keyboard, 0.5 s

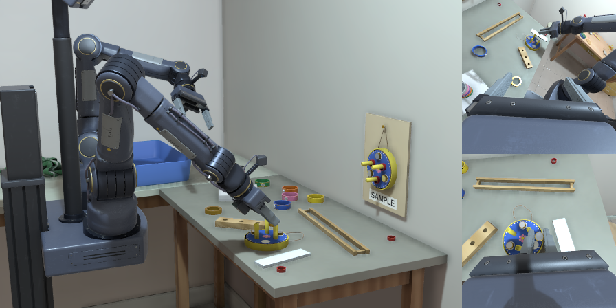R 103 494 1488, 62 73 29, 42 0 -91, 18. L -113 291 1879, 30 60 -74, -69 -40 -60, 110. Base. Camera 579, 0 21 98, 100 1 0

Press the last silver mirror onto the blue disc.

R> a14 r4 w8 q5 x18
